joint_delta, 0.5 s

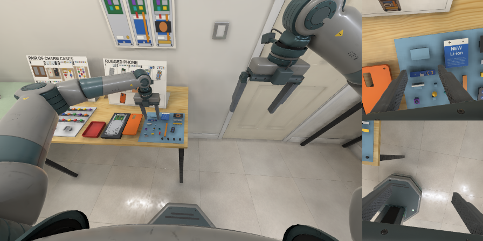R joints 91 46 -60 123 -71 115 -98, 467 -235 1088, 0 0 -100, 0 -100 0, 128. L joints 82 38 -90 95 -97 85 -121, 639 209 836, 0 0 -100, 2 -100 0, 65. Torso joints 661. Base. Camera 134 4 1384, 66 3 -75, 5 -100 0

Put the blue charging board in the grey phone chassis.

L490499496495492490483500 B500500500
